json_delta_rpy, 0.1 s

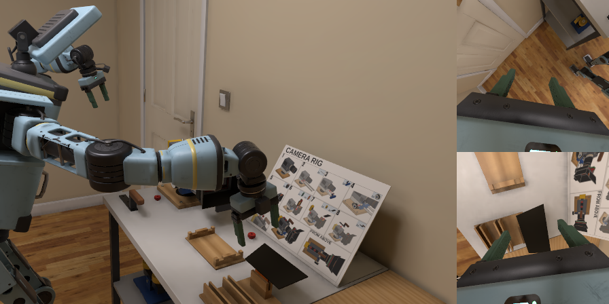R 507 -674 1004, 24 1 -97, 97 0 24, 97. L 387 332 1170, 33 -1 -94, -78 -57 -27, 70. Base. Camera -50 -1344 1474, 53 79 -29, 84 -54 6

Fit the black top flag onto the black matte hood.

{"right": {"position": {"x": -0.3, "y": -2.1, "z": -1.9}}}
